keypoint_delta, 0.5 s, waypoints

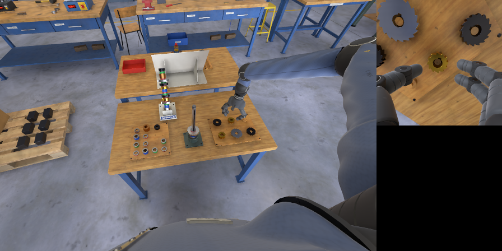R 307 861 742, -1 100 1, -81 -1 58, 61, tips 0 -43 169, 15 41 170, -15 41 170. Base. Head -11 52. Camera 929, 0 79 61, 100 0 0

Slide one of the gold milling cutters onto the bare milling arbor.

R500543498499500504506500497t500504499i500498500m500497500 B500500500
